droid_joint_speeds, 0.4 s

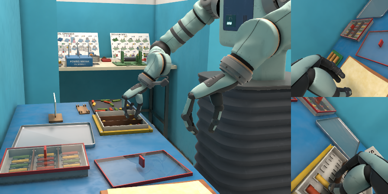R joints 39 35 -66 111 40 -99 110, 412 -83 848, 0 1 -100, 100 -3 0, 8, tips 13 25 105, 13 53 105, 5 37 62. L joints 14 103 -41 117 71 -27 42, 388 431 963, 0 0 -100, -98 17 0, 22, tips 13 -22 105, 17 -56 106, 3 -57 105. Torso joints 325. Base. Camera 673 1021 1166, -26 -94 -22, -96 26 2

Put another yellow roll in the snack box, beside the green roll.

[-0.17, 0.87, 0.06, 0.45, -0.06, 0.64, -0.33, 0.90, 0.000, 0.000, 0.000, 0.000, 0.000, 0.000, 0.000, 0.000, 0.000, 0.00, -0.01, 0.00, -0.01, 0.00, 0.01, -0.01, 0.73, 0.000, 0.000, 0.000, 0.000, 0.000, 0.000, 0.000, 0.000, 0.000, 0.001, 0.000, 0.000, 0.000]
